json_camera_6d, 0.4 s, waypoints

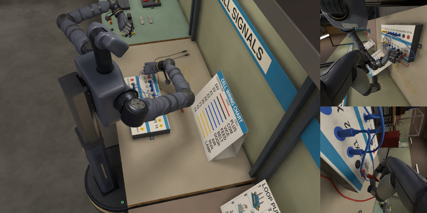R -75 -224 1830, -14 -4 99, -98 17 -13, 1, tips 19 35 106, 19 56 108, 7 46 62, -10 43 55, -22 42 51. L -165 -448 1731, 78 49 39, 16 -76 63, 13, tips 17 -27 106, 17 -67 108, 7 -43 74, -10 -40 66, -22 -40 59. Base. Camera 1385, 1 -61 -79
{"right": {"position": [-0.075, -0.224, 1.830], "rotation": [0.159, 0.985, 0.065, -0.977, 0.166, -0.135], "gripper": 0.001, "thumb": [0.019, 0.035, 0.106], "index": [0.019, 0.056, 0.108], "middle": [0.007, 0.046, 0.062], "ring": [-0.010, 0.043, 0.055], "little": [-0.022, 0.042, 0.051]}, "left": {"position": [-0.165, -0.448, 1.731], "rotation": [-0.610, 0.431, 0.665, 0.157, -0.757, 0.635], "gripper": 0.013, "thumb": [0.017, -0.027, 0.106], "index": [0.017, -0.067, 0.108], "middle": [0.007, -0.043, 0.074], "ring": [-0.010, -0.040, 0.066], "little": [-0.022, -0.040, 0.059]}, "base": [0.000, 0.000, 0.000]}

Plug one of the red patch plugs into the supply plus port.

{"right": {"position": [-0.080, -0.225, 1.838], "rotation": [0.159, 0.985, 0.065, -0.977, 0.166, -0.135], "gripper": 0.000, "thumb": [0.021, 0.042, 0.103], "index": [0.020, 0.049, 0.104], "middle": [0.007, 0.046, 0.062], "ring": [-0.010, 0.043, 0.055], "little": [-0.021, 0.041, 0.051]}, "left": {"position": [-0.165, -0.448, 1.731], "rotation": [-0.610, 0.431, 0.665, 0.157, -0.757, 0.635], "gripper": 0.013, "thumb": [0.017, -0.027, 0.107], "index": [0.017, -0.067, 0.108], "middle": [0.007, -0.043, 0.074], "ring": [-0.010, -0.040, 0.065], "little": [-0.022, -0.040, 0.060]}, "base": [0.000, 0.000, 0.000]}
